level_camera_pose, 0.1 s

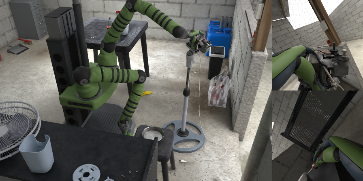R -11 1247 1206, 82 -1 -57, -57 -1 -82, 9, tips 8 34 146, 22 48 140, 6 68 143. L 419 773 1701, 38 88 29, -64 47 -61, 83, tips 15 8 143, 24 -95 143, 6 -86 143. Camera 1712, -2 56 83, 100 3 0
R497812552582499443443499418009t500500500i500500500m500500500 L605693675538588529436547439083t500500500i500500500m500500500

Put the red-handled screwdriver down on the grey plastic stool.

R497813552582500443443499418000t502525496m499474487 L605692675538588528436547439068t502469502i499514501m500519495
